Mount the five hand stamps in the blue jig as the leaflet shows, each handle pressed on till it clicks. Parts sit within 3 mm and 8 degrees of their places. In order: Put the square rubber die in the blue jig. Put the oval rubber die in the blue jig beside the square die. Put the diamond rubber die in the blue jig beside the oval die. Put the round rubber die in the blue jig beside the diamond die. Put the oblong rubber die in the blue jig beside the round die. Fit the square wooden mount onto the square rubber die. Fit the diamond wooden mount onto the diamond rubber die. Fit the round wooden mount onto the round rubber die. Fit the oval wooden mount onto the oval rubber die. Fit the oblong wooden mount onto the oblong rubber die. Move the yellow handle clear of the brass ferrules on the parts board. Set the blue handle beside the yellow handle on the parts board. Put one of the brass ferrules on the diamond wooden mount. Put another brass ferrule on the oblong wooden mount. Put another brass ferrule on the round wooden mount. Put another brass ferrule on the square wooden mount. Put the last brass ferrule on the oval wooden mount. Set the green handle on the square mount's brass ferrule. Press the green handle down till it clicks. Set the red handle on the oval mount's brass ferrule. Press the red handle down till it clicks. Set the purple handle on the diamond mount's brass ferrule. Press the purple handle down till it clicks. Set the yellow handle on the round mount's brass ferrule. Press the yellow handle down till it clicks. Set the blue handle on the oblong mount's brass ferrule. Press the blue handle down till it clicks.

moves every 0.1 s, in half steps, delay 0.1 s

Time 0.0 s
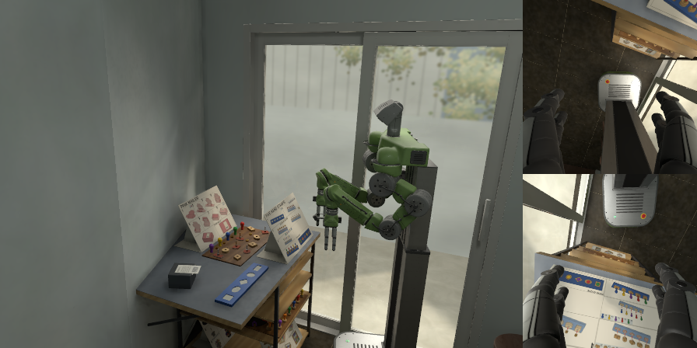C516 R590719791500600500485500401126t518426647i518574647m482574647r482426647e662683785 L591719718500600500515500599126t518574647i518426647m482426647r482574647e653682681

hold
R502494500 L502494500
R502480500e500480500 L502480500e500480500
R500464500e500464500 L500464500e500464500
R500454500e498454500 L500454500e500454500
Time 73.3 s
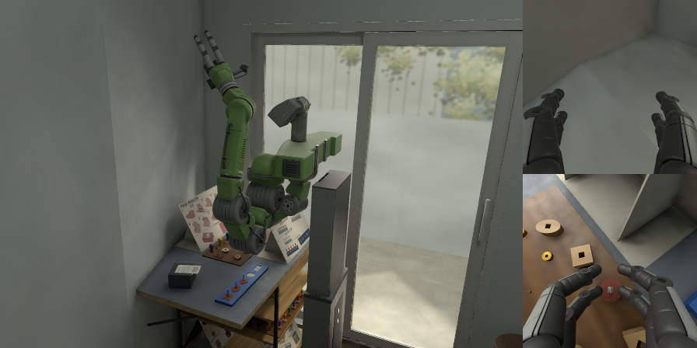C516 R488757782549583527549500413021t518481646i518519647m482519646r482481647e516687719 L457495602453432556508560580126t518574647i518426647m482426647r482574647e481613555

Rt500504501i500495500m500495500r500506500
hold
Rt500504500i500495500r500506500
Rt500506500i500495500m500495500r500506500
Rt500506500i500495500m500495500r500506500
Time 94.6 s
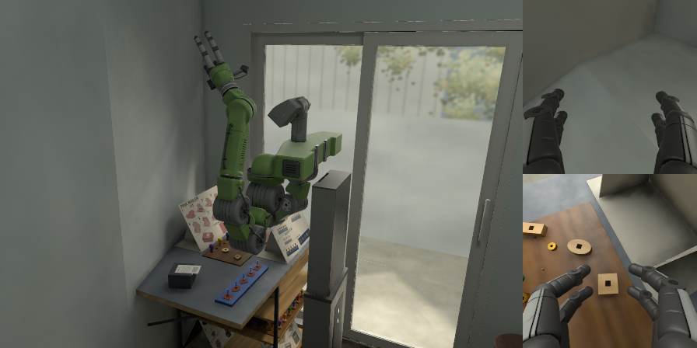C516 R494752801543583535565499424053t518465647i518535647m482534647r482466647e520689724 L457495602453432556508560580126t518574647i518426647m482426647r482574647e481613555

R503500501
hold
R502502499e500488500
R502518499e498490501
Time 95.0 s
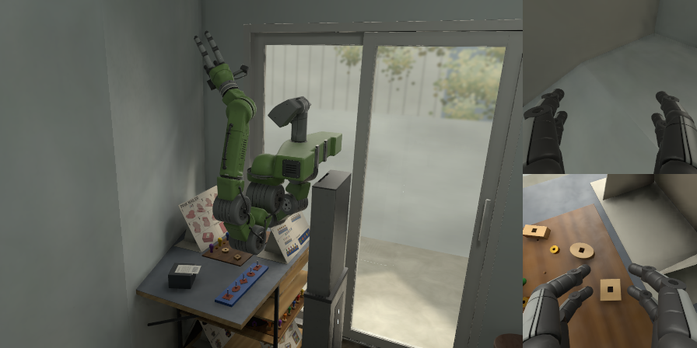C516 R495752803542583537566500425053t518465647i518535647m482534647r482466647e520689724 L457495602453432556508560580126t518574647i518426647m482426647r482574647e481613555

R502534499501498502500
R504542498
R502536499
R502522499
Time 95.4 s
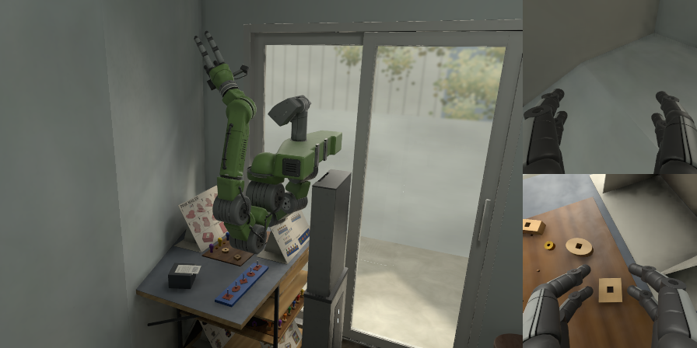C516 R495758803542583538567500426053t518465647i518535647m482534647r482466647e520688724 L457495602453432556508560580126t518574647i518426647m482426647r482574647e481613555

hold
hold
hold
hold
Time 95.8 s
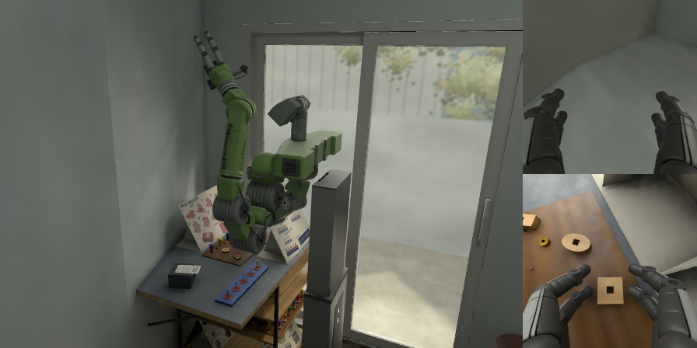C516 R495761803542583538567500426053t518465647i518535647m482534647r482466647e520688725 L457495602453432556508560580126t518574647i518426647m482426647r482574647e481613555

Rm500490500r500510500
R500500500m500491502r500509502
Rm500491502r500509502
Rm500490501r500510501
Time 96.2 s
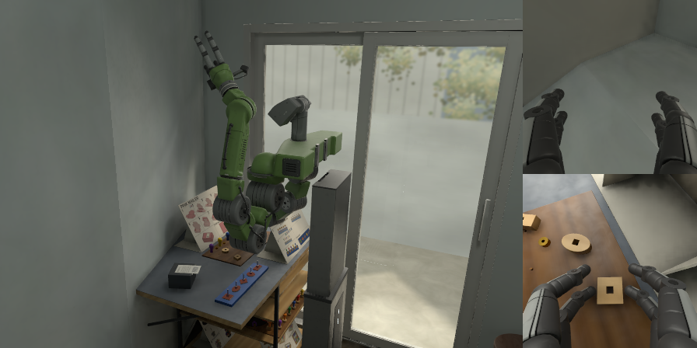C516 R495761803541583538567500426053t518465647i518535647m482528647r482472647e520688725 L457495602453432556508560580126t518574647i518426647m482426647r482574647e481613555

Rm500488500r500512499
Rm500487499r500514498
Rm500487498
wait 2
R497476490500498500500
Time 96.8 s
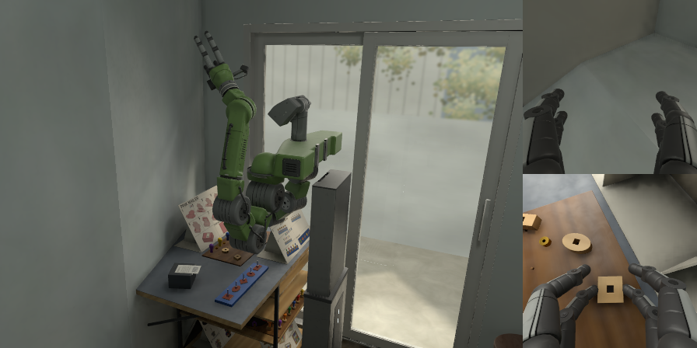C516 R495761803541583538567500426053t518465647i518535647m482526650r482475650e519688725 L457495601453432556508560580126t518574647i518426647m482426647r482574647e481613555

R490454476
R471452443502494499500
R456466408501490497500
R447474390501490497500
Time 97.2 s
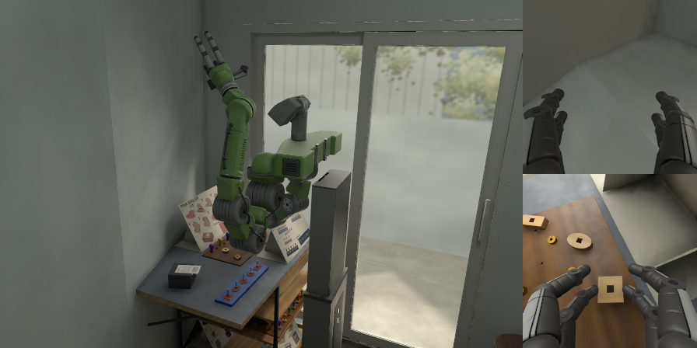C516 R492754797540583539569501427053t518465647i518535647m482526650r482475650e521689719 L457495602453432556508560580126t518574647i518426647m482426647r482574647e481613555

R444476389501490497500
R444476389501490497500
R446478388501490497500
R451480388499490498500
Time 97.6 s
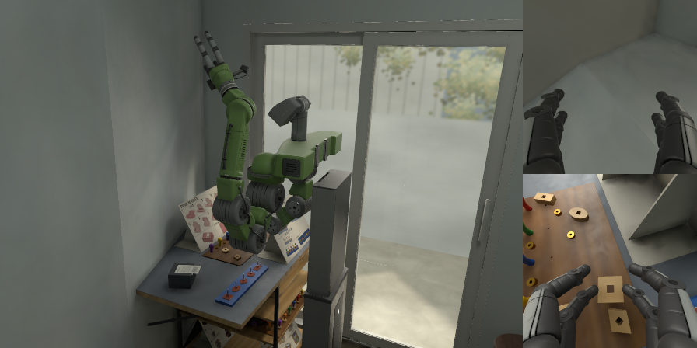C516 R480749773538581544575500433053t518465647i518535647m482526650r482475650e523691708 L457495601453432556508560580126t518574647i518426647m482426647r482574647e481613555

R456482386499490498500
R461484383500490500500
R468486378500490500500
R476490376497490499500
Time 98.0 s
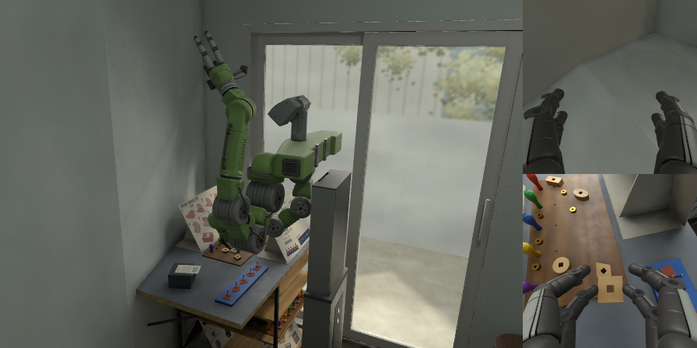C516 R470745749535581548580501440053t518465647i518535647m482526650r482475650e522690700 L457495602453432556508560580126t518574647i518426647m482426647r482574647e481613555

R482494375497490499500e499494467
R491496375497490499500e502496468
R495498375497492499500
R503500376496492502500
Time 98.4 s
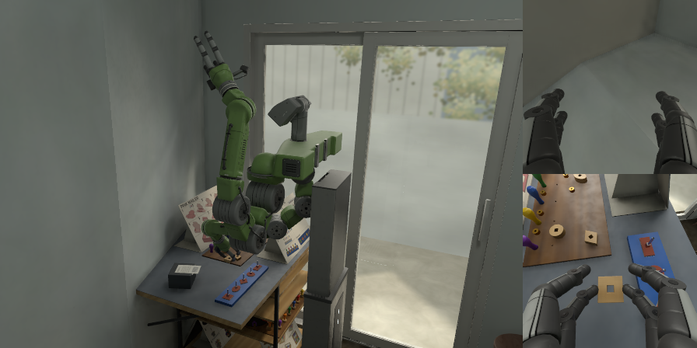C516 R466743723531581550585501447053t518465647i518535647m482526650r482475650e523689692 L457495601453432556508560580126t518574647i518426647m482426647r482574647e481613555

R509504375496492502500
R513504375496492500500
R515504374496492500500
R514506377496494500500
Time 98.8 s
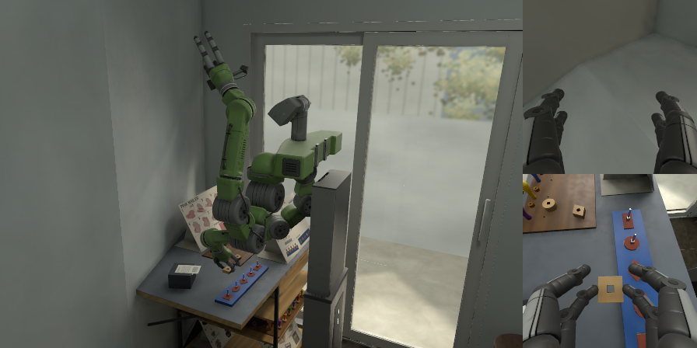C516 R466744696527582551588501452053t518465647i518535647m482526650r482475650e523685685 L457495601453432556508560580126t518574647i518426647m482426647r482574647e481613555

R512506382496494500500
R509506402496494500500
R507508429
R504506462
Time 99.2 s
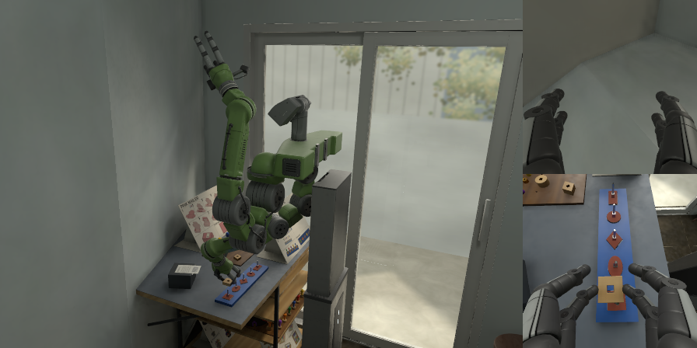C516 R468745672524582551590500457053t518465647i518535647m482526650r482475650e520681677 L457495601453432556508560580126t518574647i518426647m482426647r482574647e481613555

R504502489498500501500
hold
R503500501
hold
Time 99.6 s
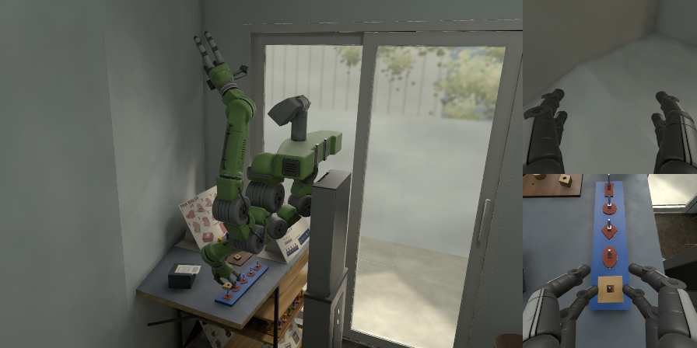C516 R469747668524583551591500458053t518465647i518535647m482526650r482475650e519681675 L457495601453432556508560580126t518574647i518426647m482426647r482574647e481613555

hold
R499500498
R496504497
R497508499
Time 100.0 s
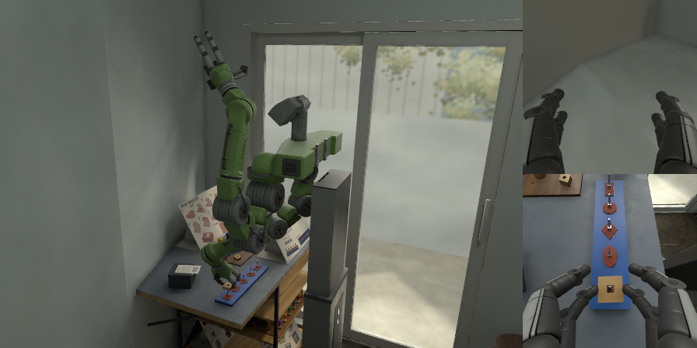C516 R469747667524583551591500458053t518465647i518535647m482526650r482475650e519681675 L457495601453432556508560580126t518574647i518426647m482426647r482574647e481613555

R501510502
R501510502
R503510501
R503510501
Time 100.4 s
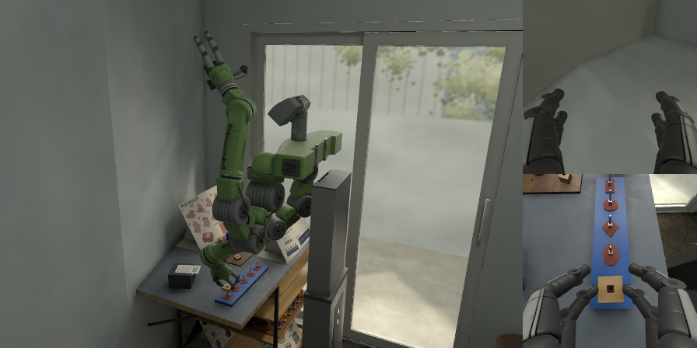C516 R468749667524583551591500457053t518465647i518535647m482526650r482475650e518681674 L457495601453432556508560580126t518574647i518426647m482426647r482574647e481613555

R503510501
R503510501
R503510501
R503512501
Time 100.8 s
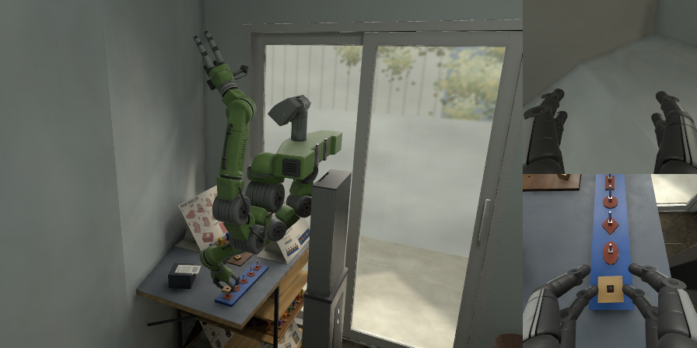C516 R468751667524583551591500457053t518465647i518535647m482526650r482475650e518682674 L457495601453432556508560580126t518574647i518426647m482426647r482574647e481613555

R503510501
R503510501
R503510501
R503510501
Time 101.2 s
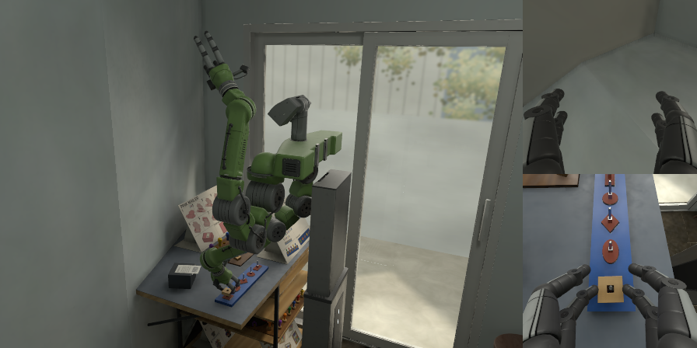C516 R468754667524583551591500458053t518465647i518535647m482526650r482475650e517683674 L457495601453432556508560580126t518574647i518426647m482426647r482574647e481613555

R503510501
R503512501
R503512501
R503510501
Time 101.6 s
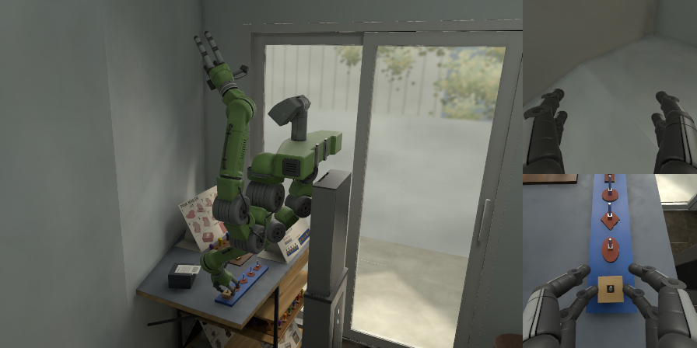C516 R468756667524583551591500457053t518465647i518535647m482526650r482475650e517684674 L457495601453432556508560580126t518574647i518426647m482426647r482574647e481613555

R500508500
R500506500
Re497486499
hold
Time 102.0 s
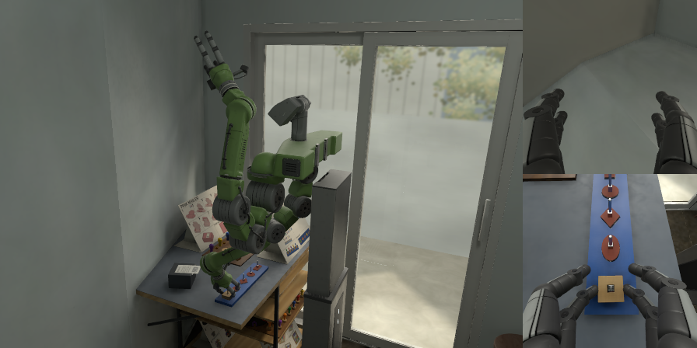C516 R468758667524583551591500457053t518465647i518535647m482527650r482475650e517685673 L457495601453432556508560580126t518574647i518426647m482426647r482574647e481613555

hold
Rm500506500r500493500
Rm500511500r500487500
R503500501m500514500r500486500
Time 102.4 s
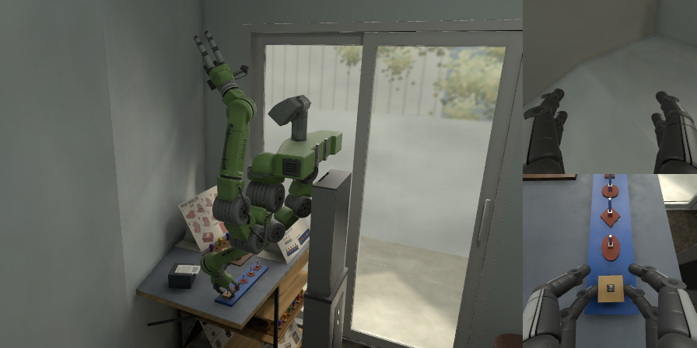C516 R468758667524583551591500458053t518465647i518535647m482527650r482475650e516684673 L457495601453432556508560580126t518574647i518426647m482426647r482574647e481613555

Rm500508499r500491499
Rm500500498r500499498
Rr500503498
Rm500497498r500503498
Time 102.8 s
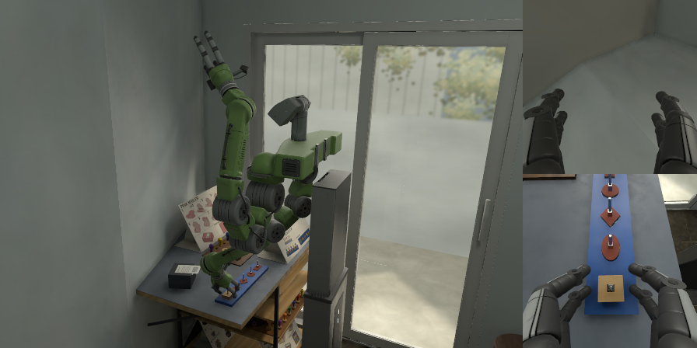C516 R468758667524583551591500458053t518465647i518535647m482536649r482464648e516684673 L457495601453432556508560580126t518574647i518426647m482426647r482574647e481613555

Rm500498498
hold
Rm500500499
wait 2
R503468501t500503499i500496499m500496499r500504499
R504438507t500509498i500487497m500487497r500513497
R505428536498500501500t500503499i500496499m500496499r500505499
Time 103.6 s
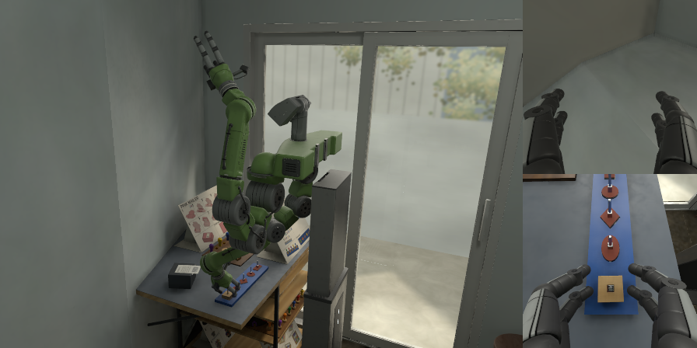C516 R468756667524583551590500457052t518466647i518534647m482534647r482467647e517683674 L457495601453432556508560580126t518574647i518426647m482426647r482574647e481613555

R507436572496502502500t500499501i500502501m500502501r500498501
R510464605496506502500r500494501
R511494624496506502500
R510512631495506503500r500498500
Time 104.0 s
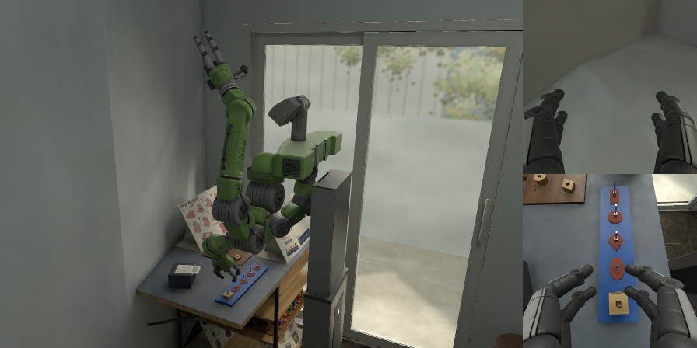C516 R469744680523585548590500456047t518468647i518531646m482530646r482470647e524681682 L457495601453432556508560580126t518574647i518426647m482426647r482574647e481613555

R510514631495504503500
R512514631496504502500
R512512631496504504500
R513512632496506504500
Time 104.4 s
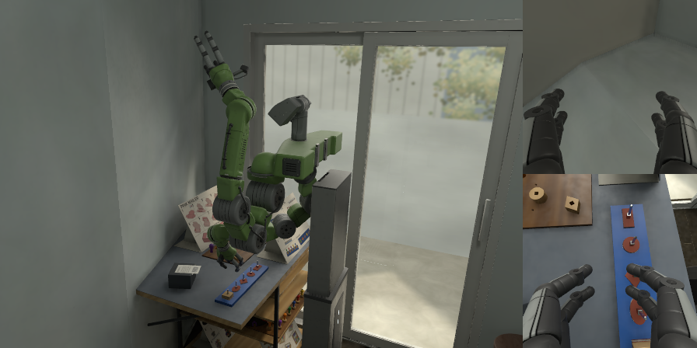C516 R470747707524587542588499452048t518468647i518532647m482531647r482468646e532687690 L457495602453432556508560580126t518574647i518426647m482426647r482574647e481613555

R513512632496504504500
R511514633496504506500
R511514633498504505500
R512512631497504504500
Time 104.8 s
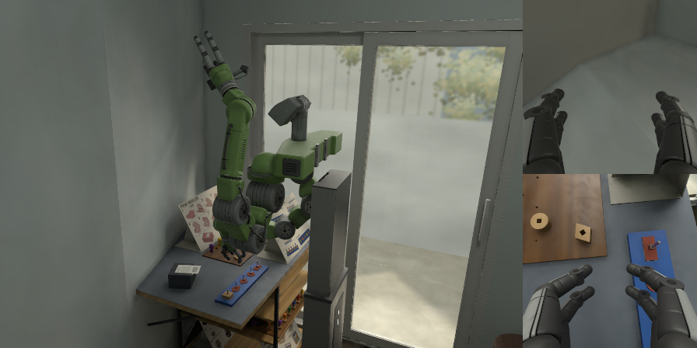C516 R472750734523590537586499449048t518468647i518532647m482531647r482468647e534690696 L457495601453432556508560580126t518574647i518426647m482426647r482574647e481613555

R511510624496504504500e478488536
R512508604498504505500
R509506576500502504500
R507504541
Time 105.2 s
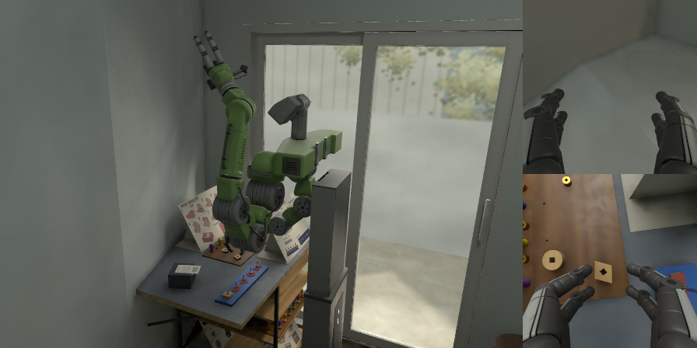C516 R474752759522592532584499446048t518468647i518532647m482531647r482468647e529689703 L457495602453432556508560580126t518574647i518426647m482426647r482574647e481613555

hold
hold
hold
hold
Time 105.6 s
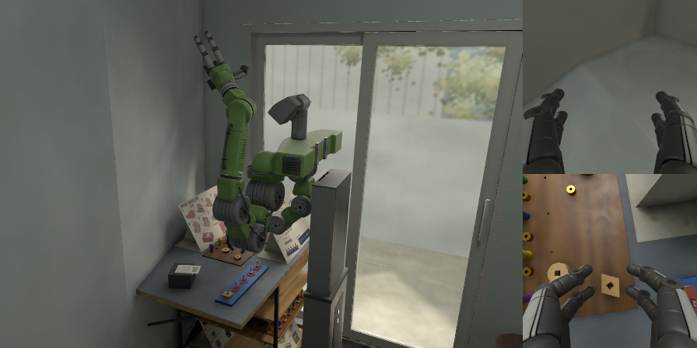C516 R475753764521592532584500446048t518468647i518532647m482531647r482468647e528689705 L457495602453432556508560580126t518574647i518426647m482426647r482574647e481613555

R501500502
R501510502
R501526502500502500500
R503538501
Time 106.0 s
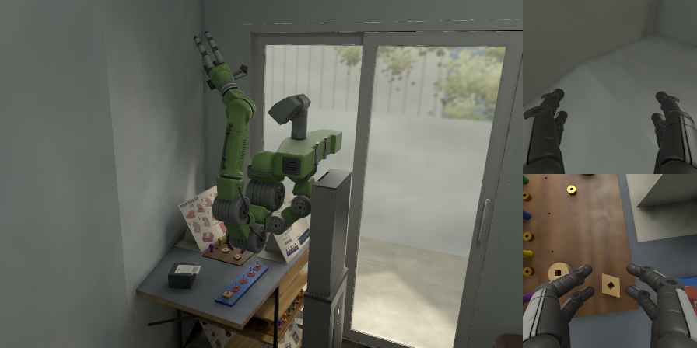C516 R475754764521592533584500446048t518468647i518532647m482531647r482468647e528689705 L457495602453432556508560580126t518574647i518426647m482426647r482574647e481613555

R503540501
R502530499
R502514499
hold
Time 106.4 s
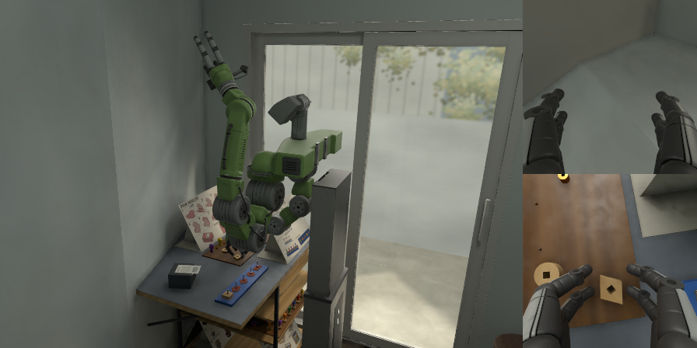C516 R474761764522592533583500445048t518468647i518532647m482531647r482468647e526690706 L457495602453432556508560580126t518574647i518426647m482426647r482574647e481613555

hold
hold
Rm500490501r500510501
Rm500491502r500509502
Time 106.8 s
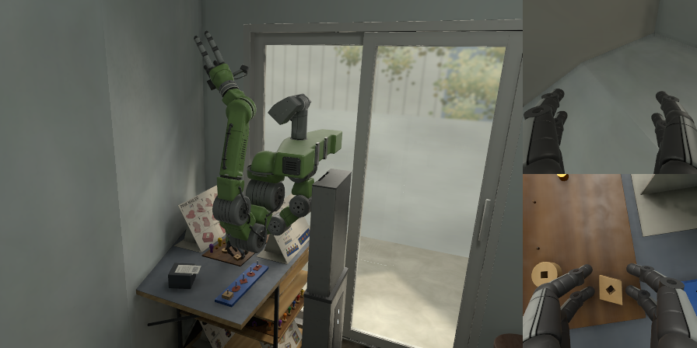C516 R475762764522592533583500445048t518468647i518532647m482531647r482468647e527690706 L457495601453432556508560580126t518574647i518426647m482426647r482574647e481613555

Rm500490501r500510501
Rm500488500r500511500
Rm500487498r500513499
Rm500487498r500513498
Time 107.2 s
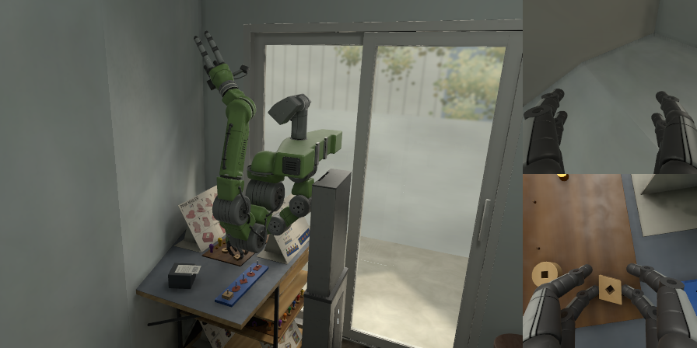C516 R475762764521592533583500445048t518468647i518532647m482523649r482476649e527690706 L457495601453432556508560580126t518574647i518426647m482426647r482574647e481613555

Rm500487497
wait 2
R505476488500504500500
R509452469500508500500
R515450432500518500500
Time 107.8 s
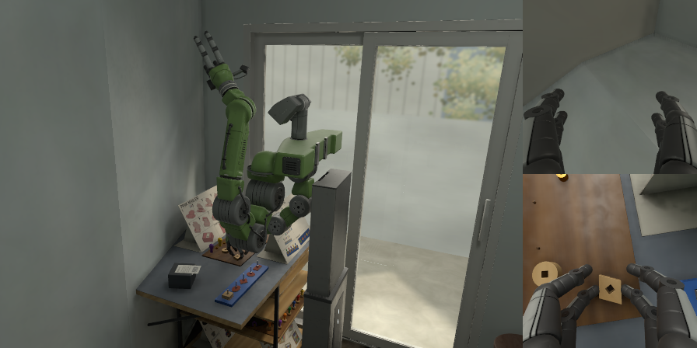C516 R475760763522592532583500444048t518468647i518532647m482523650r482477650e527690705 L457495602453432556508560580126t518574647i518426647m482426647r482574647e481613555

R522462397500526500500
R527470379499530498500
R527472375497532499500
R525472376497534499500
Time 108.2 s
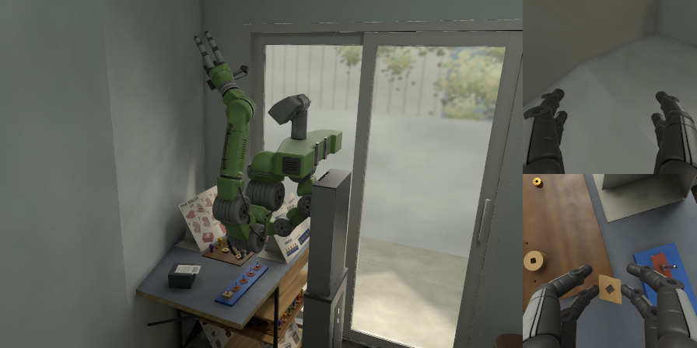C516 R479752744526592529573501432048t518468647i518532647m482523650r482477650e534688698 L457495601453432556508560580126t518574647i518426647m482426647r482574647e481613555

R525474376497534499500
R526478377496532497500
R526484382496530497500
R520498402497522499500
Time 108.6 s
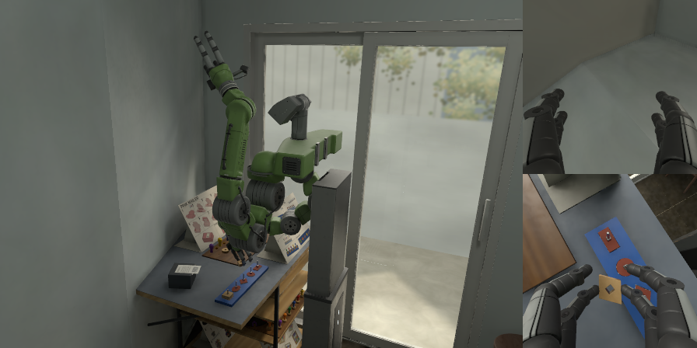C516 R484746717532592522555501417048t518468647i518532647m482523650r482477650e540683694 L457495601453432556508560580126t518574647i518426647m482426647r482574647e481613555

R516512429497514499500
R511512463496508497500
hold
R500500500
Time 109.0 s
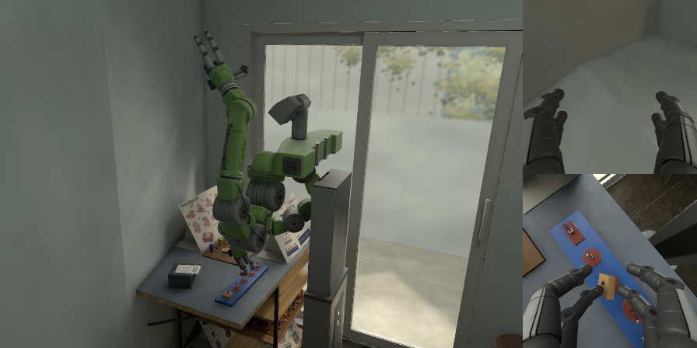C516 R487747701535592518546500411048t518468647i518532647m482514648r482485648e542680692 L457495601453432556508560580126t518574647i518426647m482426647r482574647e481613555

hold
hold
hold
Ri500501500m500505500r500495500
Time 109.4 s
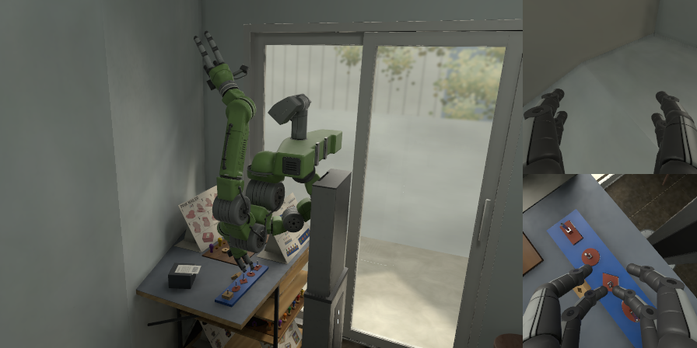C516 R487747701535592517545499411048t518468647i518532647m482511647r482489647e541680693 L457495601453432556508560580126t518574647i518426647m482426647r482574647e481613555

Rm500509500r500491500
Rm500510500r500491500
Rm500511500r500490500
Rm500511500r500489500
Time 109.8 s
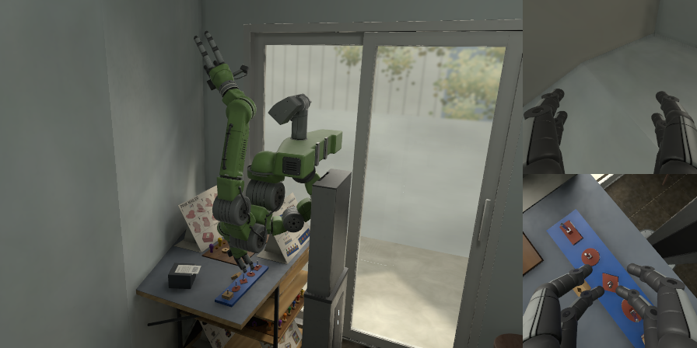C516 R487747701535592517545499411049t518468647i518533647m482518646r482482647e541680693 L457495601453432556508560580126t518574647i518426647m482426647r482574647e481613555

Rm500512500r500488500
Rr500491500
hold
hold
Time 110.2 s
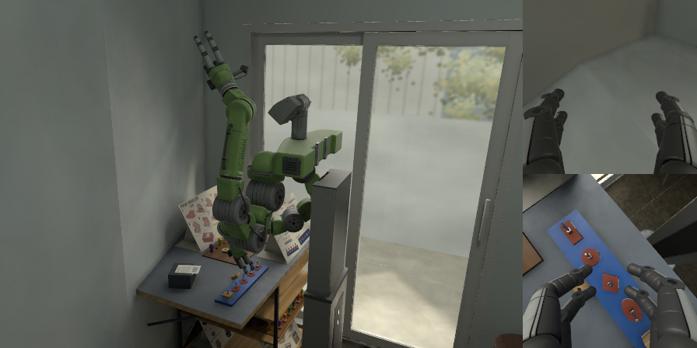C516 R487747701535592517545499411049t518468647i518533647m482531647r482469647e541680693 L457495601453432556508560580126t518574647i518426647m482426647r482574647e481613555

hold
R497504521500508500500
R492510542500518500500
R489512550500522500500
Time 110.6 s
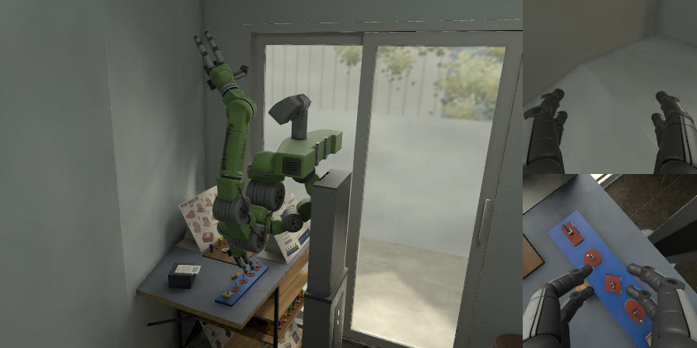C516 R487748704536592516542499409049t518468647i518533647m482532647r482467647e541680693 L457495601453432556508560580126t518574647i518426647m482426647r482574647e481613555

R488512551501522502500
R488512551501520502500
R490516547503520501500
R492526538503516501500
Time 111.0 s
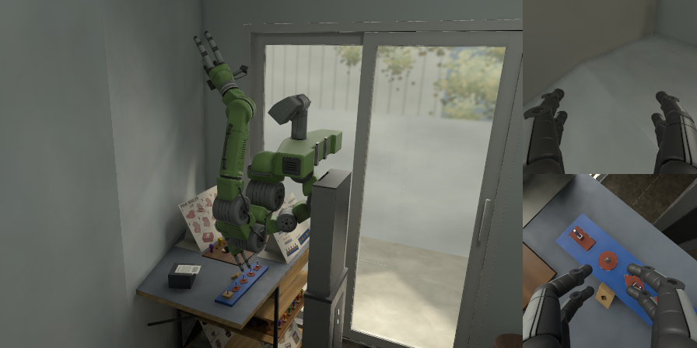C516 R484751714538592510526499404049t518468647i518533647m482532647r482467647e536681695 L457495601453432556508560580126t518574647i518426647m482426647r482574647e481613555

R496540524501510502500
R499544512
R500540504
R494524505
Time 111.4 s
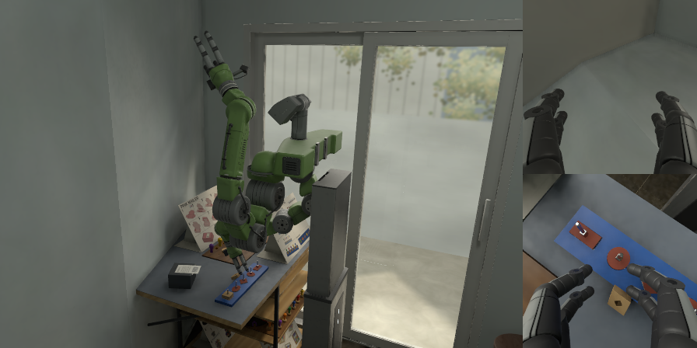C516 R482759719539592507520500402049t518468647i518533647m482532647r482467647e531684697 L457495601453432556508560580126t518574647i518426647m482426647r482574647e481613555

R488506508
R485502510
R483502511m500500501
R482502509m500499501
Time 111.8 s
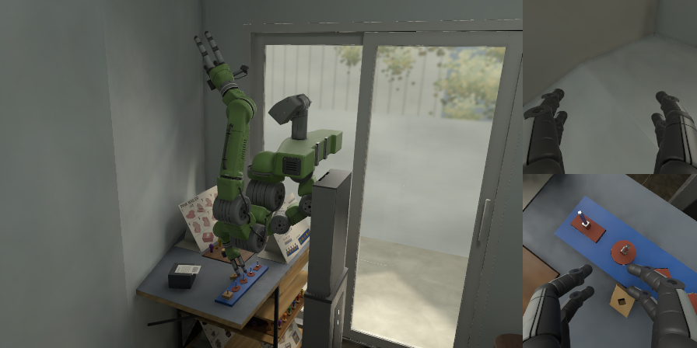C516 R479761720538592508520500402049t518468647i518533647m482533646r482467647e528685698 L457495601453432556508560580126t518574647i518426647m482426647r482574647e481613555

R482502509
R483502511
R485504510
R487504509m500500499
